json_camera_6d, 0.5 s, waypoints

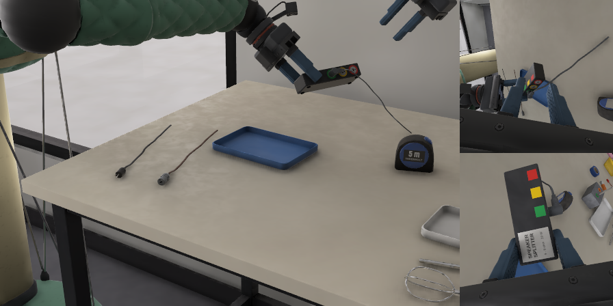R 164 -150 1378, 71 71 0, 27 -27 -92, 50. L 332 -256 1357, -54 62 57, 56 77 -30, 34. Camera 547, -2 -92 -39
{"right": {"position": [0.164, -0.150, 1.378], "rotation": [0.654, -0.653, 0.383, 0.271, -0.271, -0.924], "gripper": 0.050}, "left": {"position": [0.332, -0.256, 1.357], "rotation": [0.630, -0.158, 0.760, 0.559, 0.772, -0.303], "gripper": 0.034}}

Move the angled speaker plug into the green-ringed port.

{"right": {"position": [0.104, -0.128, 1.382], "rotation": [0.812, -0.557, -0.175, -0.162, 0.073, -0.984], "gripper": 0.040}, "left": {"position": [0.332, -0.256, 1.357], "rotation": [0.630, -0.157, 0.761, 0.559, 0.771, -0.304], "gripper": 0.034}}
